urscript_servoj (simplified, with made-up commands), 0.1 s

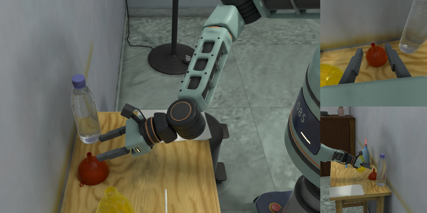R joints 59 108 59 111 -13 -60 100, 654 -26 93, 91 -4 -41, -4 -100 0, 50. Torso joints 168. Camera 551 514 748, -6 -72 -69, -100 9 0
servoj([1.0308, 1.8856, 1.0332, 1.9434, -0.2232, -1.0462, 1.7413])
rq_move(96)
set_torso([0.168])

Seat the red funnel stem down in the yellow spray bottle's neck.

servoj([0.9688, 1.8723, 1.0091, 1.8543, -0.2347, -1.0140, 1.8144])
rq_move(159)
